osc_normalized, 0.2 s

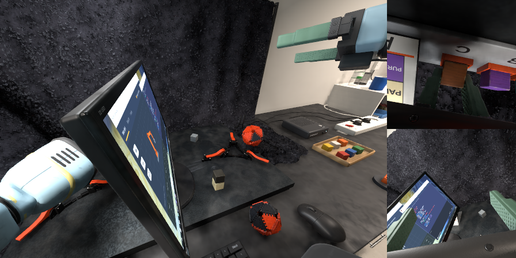R 429 -408 1183, 96 21 -17, 16 -95 -26, 110. L 829 -19 818, 79 -13 -60, 18 98 2, 29. Base. Head -31 29. Camera 235 -46 1188, 75 -45 -48, -51 -86 0

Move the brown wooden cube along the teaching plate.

[0.000, 0.000, 0.000, 0.000, 0.000, 0.000, -1.00, 0.000, 0.000, 0.009, -0.003, -0.005, 0.001, 0.61, 0.000, 0.000, 0.000, 0.000, 0.000]
